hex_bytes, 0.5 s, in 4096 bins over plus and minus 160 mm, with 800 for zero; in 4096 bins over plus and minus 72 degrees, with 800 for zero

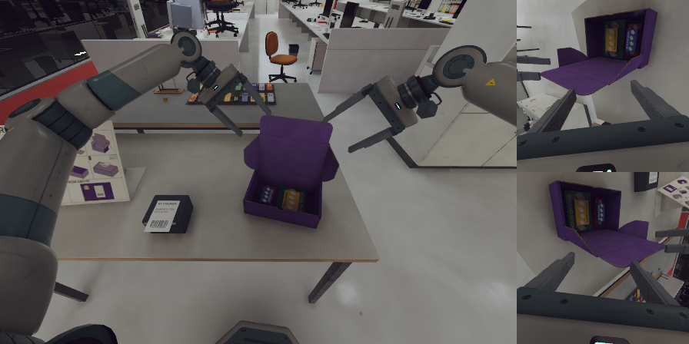R 244 317 483, -59 77 26, -70 -64 31, 113. L -19 317 550, 64 77 -4, -76 64 5, 112. Base. Head 7 44. Camera 1381, 0 70 71, 100 0 0

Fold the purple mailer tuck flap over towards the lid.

8907DE7FE8047F980E1F08958258037FE7FB7FB20E800800800800800
